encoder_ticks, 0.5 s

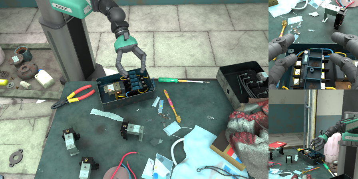R joints 29 2 7 -20 -31 113, 639 -380 953, 66 -57 -49, -65 -76 0, 54, tips 18 -35 146, 18 35 147, -18 35 147, -18 -35 147. Torso joints 742. Camera 987 -898 1621, -35 51 -78, 86 51 -4
2381,2,7,1823,1695,3330,54,18,-35,146,18,35,147,-18,35,147,-18,-35,147,742

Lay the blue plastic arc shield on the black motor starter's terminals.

2381,2,7,1818,1702,3337,54,18,-34,147,18,35,147,-18,36,147,-18,-35,147,756
